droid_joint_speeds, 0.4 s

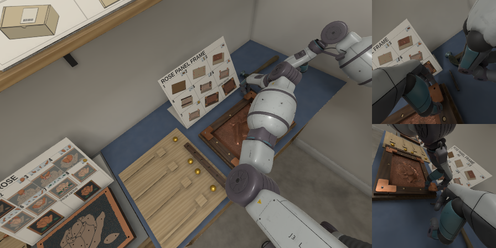R joints 33 32 -6 88 63 -86 -51, 681 -346 905, 0 0 -100, 53 85 1, 11, tips 24 36 133, 26 81 135, 8 54 93. L joints 57 1 -64 76 6 -83 67, 737 -186 870, 3 3 -100, -99 -12 -3, 55, tips 21 -20 153, 30 -94 154, 6 -95 154. Torso joints 557. Base. Camera 341 328 1607, 52 -16 -84, -52 -84 -16

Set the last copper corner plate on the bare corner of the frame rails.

[0.00, 0.00, 0.00, 0.00, 0.00, 0.00, 0.00, 0.90, 0.000, 0.000, 0.000, 0.000, 0.000, 0.000, 0.000, 0.000, 0.000, -0.02, -0.02, -0.01, -0.04, -0.03, 0.02, 0.03, 0.66, 0.000, 0.000, 0.000, 0.000, 0.000, 0.000, 0.000, 0.000, 0.000, 0.000, 0.000, 0.000, 0.000]
